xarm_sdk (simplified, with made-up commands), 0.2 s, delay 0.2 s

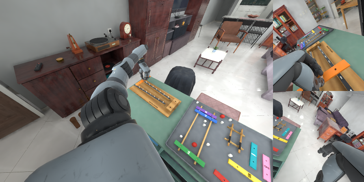R 336 -502 411, 0 0 -100, 100 0 0, 96, tips 17 -13 122, 29 106 123, 6 107 125, -18 107 121. L 447 611 117, -8 -8 -99, -28 96 -6, 7, tips 17 -35 123, 24 -55 123, 6 -62 126, -13 -42 57. Base. Head 62 46. Camera 88 71 623, 33 61 -72, 88 -47 0
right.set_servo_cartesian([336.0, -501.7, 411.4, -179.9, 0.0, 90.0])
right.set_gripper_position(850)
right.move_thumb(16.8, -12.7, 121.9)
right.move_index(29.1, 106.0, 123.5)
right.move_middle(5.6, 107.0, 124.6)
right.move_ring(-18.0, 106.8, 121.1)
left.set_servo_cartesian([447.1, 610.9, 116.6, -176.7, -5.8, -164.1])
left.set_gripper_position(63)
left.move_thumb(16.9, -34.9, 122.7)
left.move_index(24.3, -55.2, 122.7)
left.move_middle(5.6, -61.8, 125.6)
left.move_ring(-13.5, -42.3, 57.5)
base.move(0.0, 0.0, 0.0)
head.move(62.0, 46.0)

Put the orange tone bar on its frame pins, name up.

right.set_servo_cartesian([335.8, -501.5, 412.0, -180.0, 0.0, 90.0])
left.set_servo_cartesian([447.0, 611.4, 112.5, -176.2, -6.1, -164.2])
left.set_gripper_position(4)
left.move_thumb(18.1, -43.2, 120.0)
left.move_index(24.5, -55.0, 122.6)
left.move_middle(5.6, -54.2, 122.4)
left.move_ring(-13.3, -42.1, 57.7)
